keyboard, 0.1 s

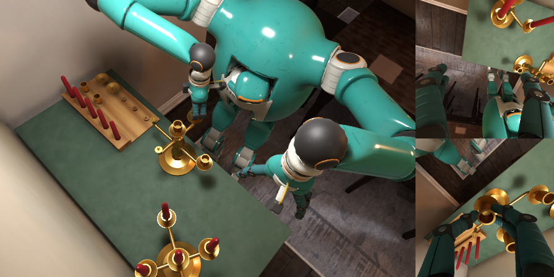R 35 760 513, 0 100 -1, 20 -1 -98, 21, tips 0 -18 145, 12 19 147, -12 20 147. L 195 572 182, 0 100 0, -85 0 52, 126, tips 0 75 145, 12 -74 147, -12 -74 147. Base. Camera 1014, 9 88 47, 100 -10 0

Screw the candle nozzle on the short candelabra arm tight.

R> e12 x15 thumb 0 -1 1 index 0 1 1
